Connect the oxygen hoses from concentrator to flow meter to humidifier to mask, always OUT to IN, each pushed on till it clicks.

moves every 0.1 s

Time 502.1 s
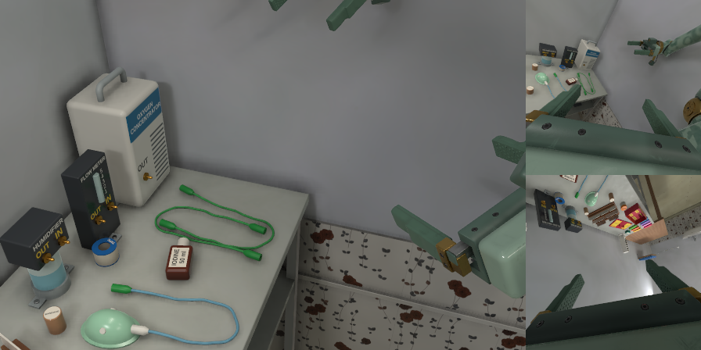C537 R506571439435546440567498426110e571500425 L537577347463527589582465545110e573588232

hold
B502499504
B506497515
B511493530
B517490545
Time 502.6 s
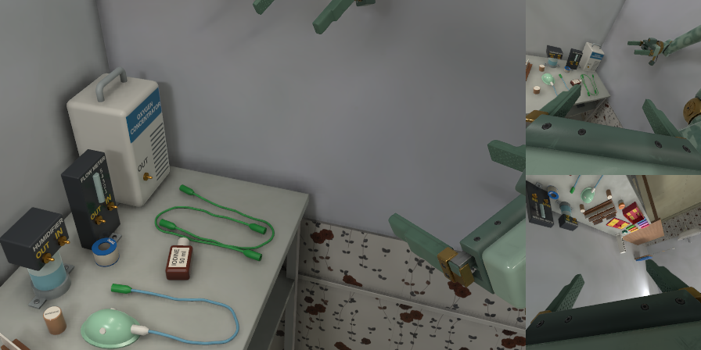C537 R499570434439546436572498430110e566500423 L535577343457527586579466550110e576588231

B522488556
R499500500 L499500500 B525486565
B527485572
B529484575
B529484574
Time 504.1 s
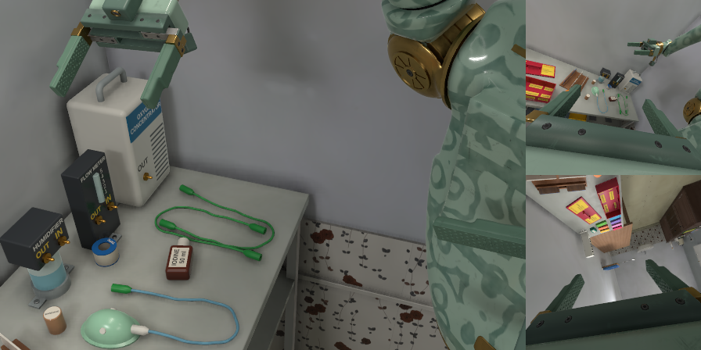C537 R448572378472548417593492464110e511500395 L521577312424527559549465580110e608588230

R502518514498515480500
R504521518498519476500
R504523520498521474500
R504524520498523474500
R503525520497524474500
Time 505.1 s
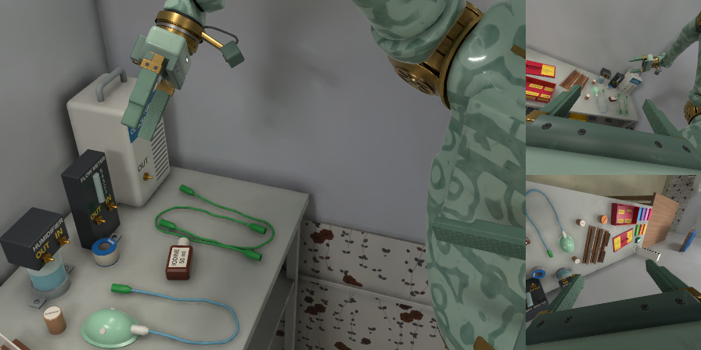C537 R451597399463570439502435424110e496515380 L521577312424527559549465580110e608588230

R504524520496529480500
R504524521496529480500
R504524521495530482500
R504524521495530483500
R504523521495531484500
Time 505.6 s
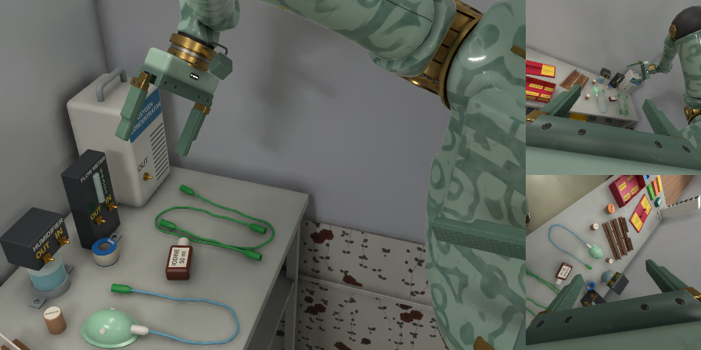C537 R452610410460579454442439446110e487530374 L521577312424527559549465580110e608588230

R504523521495531485500
R504523521495532486500
R504523521494533487500e489531495
R504523521494533488500e490532498
R504523521494533489500e491534497
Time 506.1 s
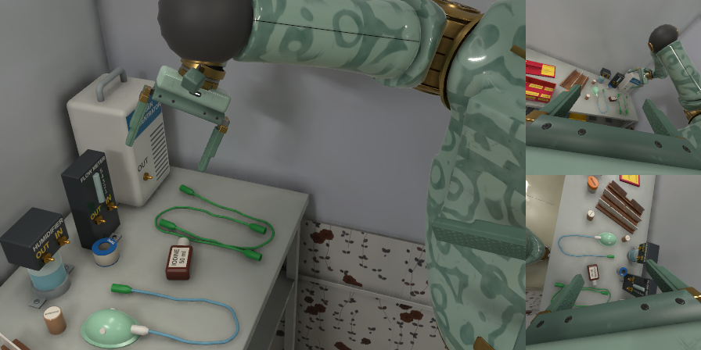C537 R454623421458585469411455497110e481546372 L521577312424527559549465580110e608588230

R504523522495533490500e493535496
R504524522495534492500e495534496
R504523521494534493500e496535497
R504522521494534494500e497532500
R505523521494534495500
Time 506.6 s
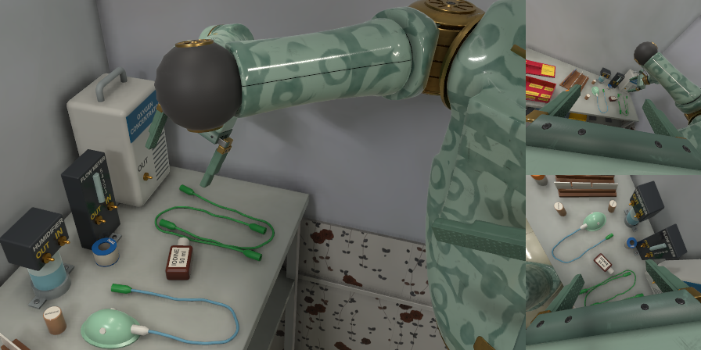C537 R455636432457589486422471555110e478565371 L521577312424527559549465580110e608588230

R504522521494535496500
R504522521495535497500
R505522522495535498500e502526501
R505522521494535500500e502522503
R505523521494535501500e502521503
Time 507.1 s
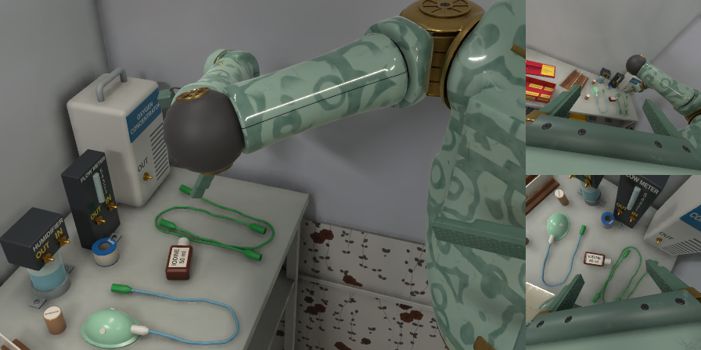C537 R457648443458591503470483594110e478579372 L521577312424527559549465580110e608588230

R505523521495535502500e502518504
R504522521495535504500e501515504
R504521521495535505500e500512506
R505521521495534505500e499510507
R505520520496532506500e499507508
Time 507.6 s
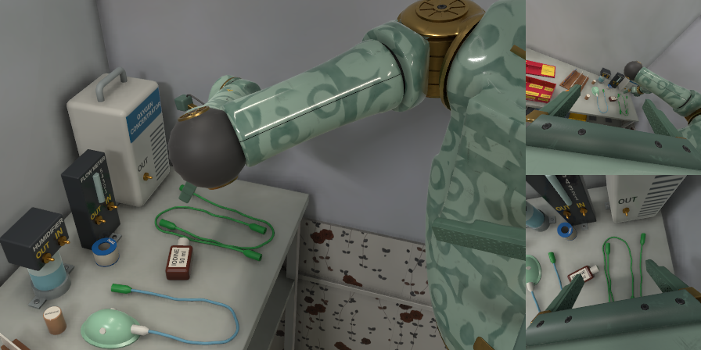C537 R459660454460589521533493594110e478587375 L521577312424527559549465580110e608588230

R504518517496529506500
R504513513497522505500
R503509508498514503500
R502504504500507502500
R500501502500503501500
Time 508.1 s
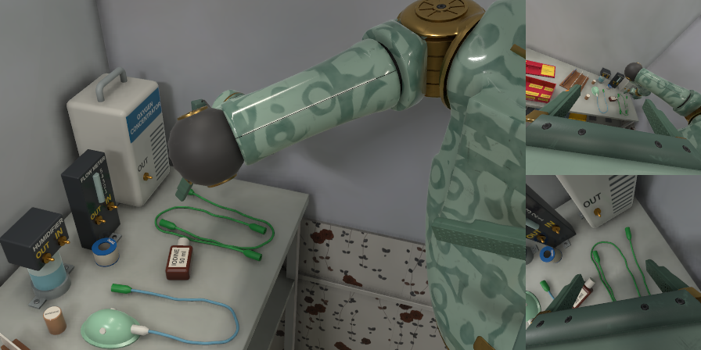C537 R460666459461587529559500581110e478588378 L521577312424527559549465580110e608588230

hold
R500500500
hold
hold
R497504509500500500487
R492509519501500501465
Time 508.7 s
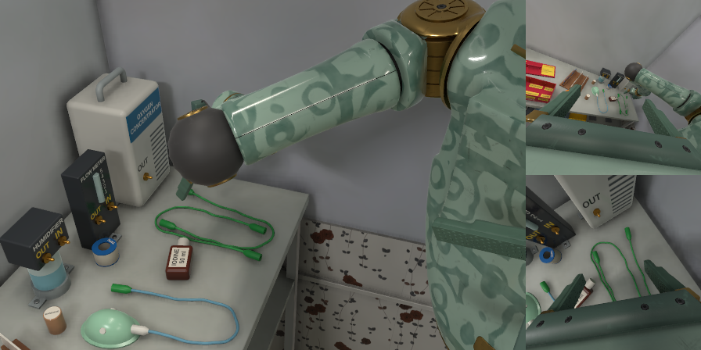C537 R460666461461587529559500580097e477589379 L521577312424527559549465580110e608588230

R488515529
R486518535501500501476
R484519539501500502500
R483520539501499502484
R485521535501499501500
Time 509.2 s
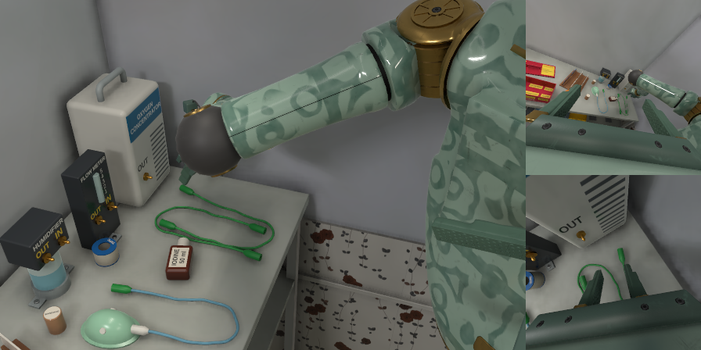C537 R451676478459586530559500581035e477598397 L521577312424527559549465580110e608588230

R488521529501500501500
R493517517
R498513506501500501500
R500508501
R501504500
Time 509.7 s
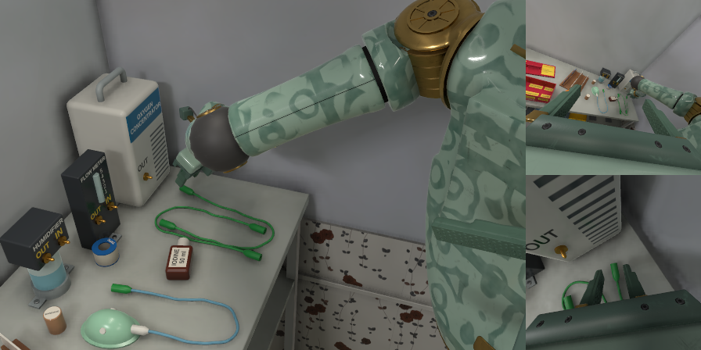C537 R448685486458585531559500581035e479604406 L521577312424527559549465580110e608588230

R500501500
hold
hold
hold
R498507502
R496515503500501500500
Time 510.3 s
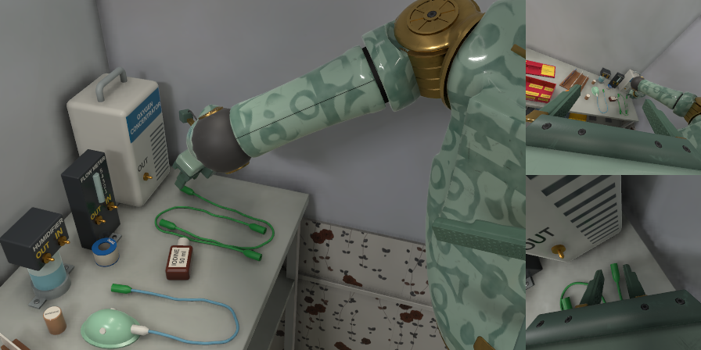C537 R447687487458585531559500581035e480605407 L521577312424527559549465580110e608588230

R497516504
R498513502e506511504
R500510501e508513501
R500509500500500500495e507512500
R500506500e505507500
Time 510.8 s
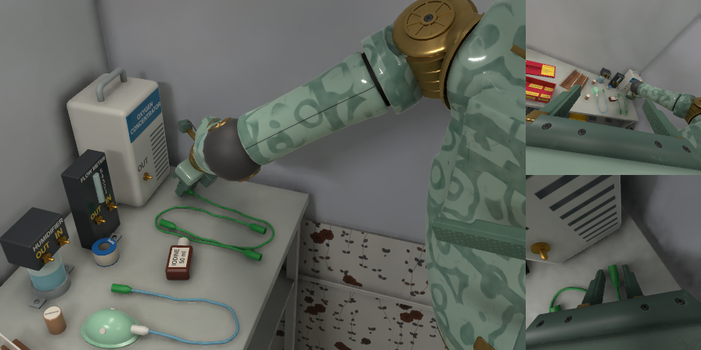C537 R446694487458586531560500580030e483611409 L521577312424527559549465580110e608588230

R500503500e502503500
hold
hold
R500500500500500500470
hold
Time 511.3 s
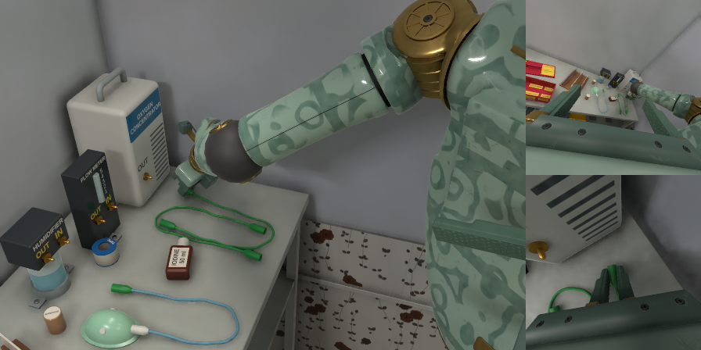C537 R446694487458585531560500580014e484612409 L521577312424527559549465580110e608588230

hold
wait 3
R501488499500499500500
R500475496500497500500
R496467484500489500500
R491467472500481500500
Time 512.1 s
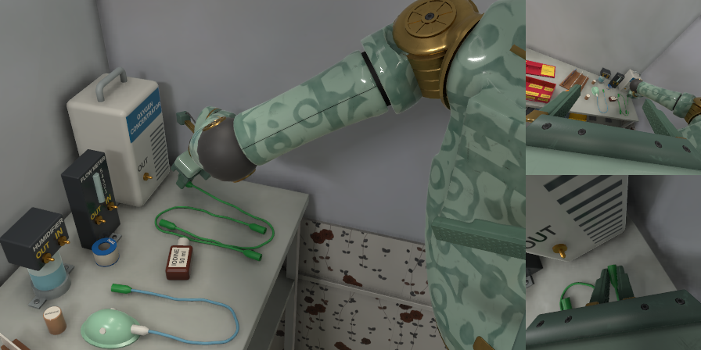C537 R446687486457585530557500582014e481608405 L521577312424527559549465580110e608588230

R486474471500480500500
R482484478500483501500
R483494491500490500500
R485499501500496500500
R490501503
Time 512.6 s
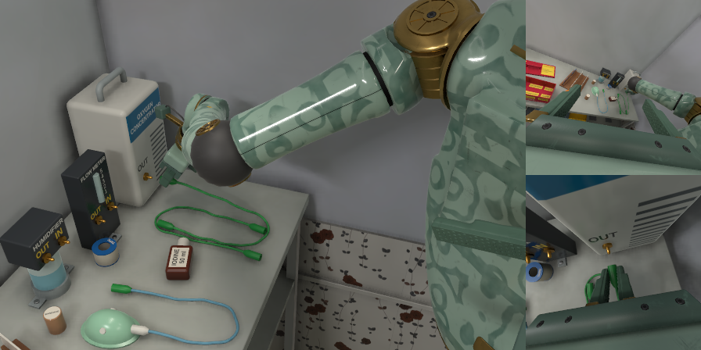C537 R438678476451585517532500595014e480606401 L521577312424527559549465580110e608588230

R496500501
hold
R500499501
hold
hold
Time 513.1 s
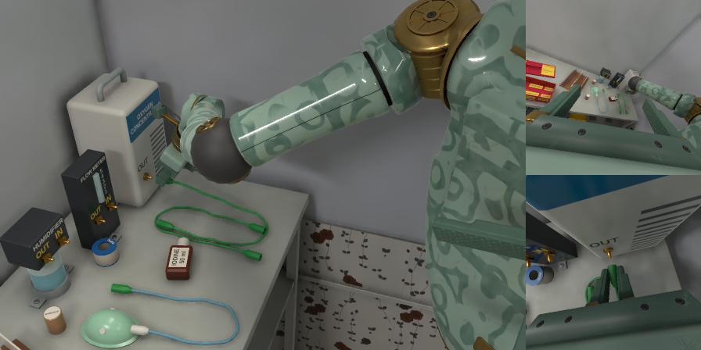C537 R437678476450585517532500595014e480606401 L521577312424527559549465580110e608588230

R497501501
R495502502
R493501503
R493500503500499501500
R493500503
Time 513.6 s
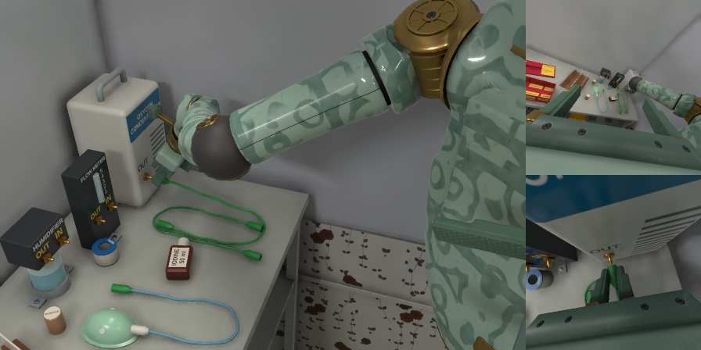C537 R434679477450585517532500595014e480606403 L521577312424527559549465580110e608588230

R493500502
R492500503
R490501504
R490501504
R489501505
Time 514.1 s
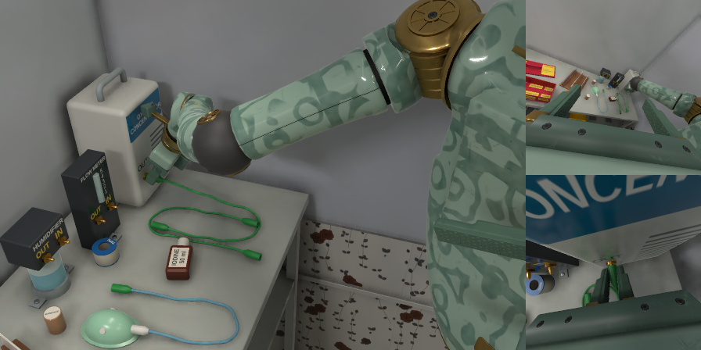C537 R431679478450585517532500595014e480605406 L521577312424527559549465580110e608588230

R489501505
R487501506
R486501506
hold
hold
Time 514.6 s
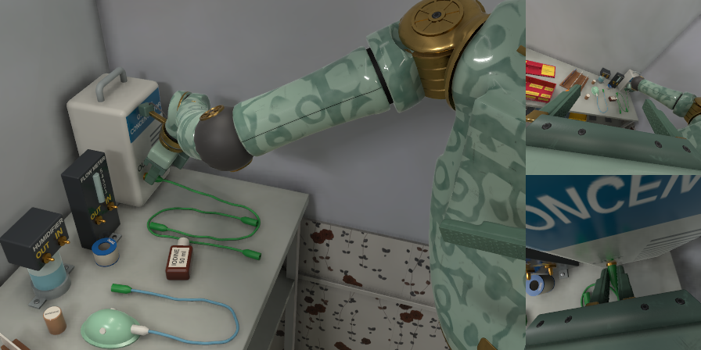C537 R430679478452586516531500595014e480605407 L522577311424527559549465580110e608588230

R492501505
R497501503
R500501501
R503501500
hold
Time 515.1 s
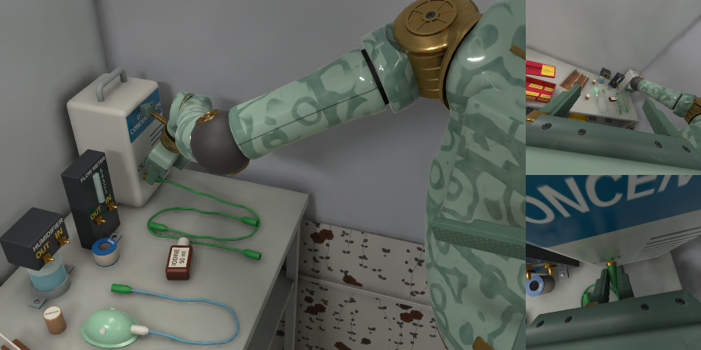C537 R430679478450585517531500595014e479605405 L520577312424527559549465580110e608588230

hold
R501501500500500499514
R500499500
R503491498
R507482493
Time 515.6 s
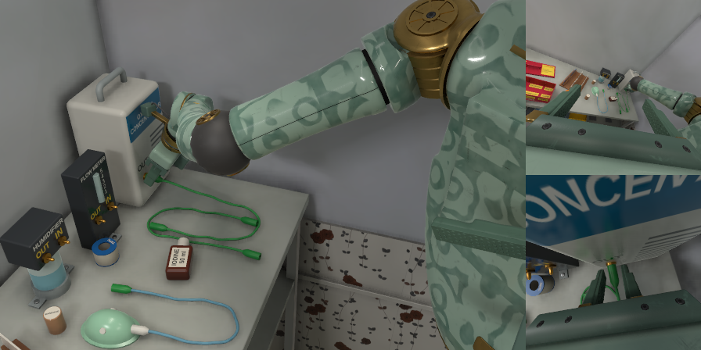C537 R431677478450585517531500595028e479605405 L521577312424527559549465580110e608588230

R510482478
R510489463499500499500
R508499454499499499500
R507510455
R505523467500499499500
